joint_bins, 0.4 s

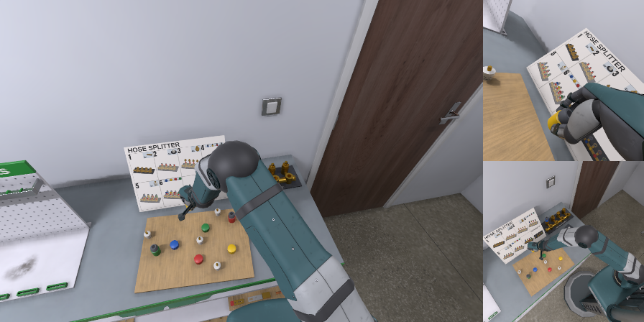R joints -36 58 97 -17 0, 557 377 106, 7 5 -100, 81 58 9, 21, tips 16 29 124, 23 66 125, 3 64 125. Torso joints 835. Base. Camera 20 172 928, 69 -1 -72, -2 -100 0

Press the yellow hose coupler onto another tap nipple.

157 121 128 135 128 16 128 128 128 128 128 128 128 128 128 128 128 128 128
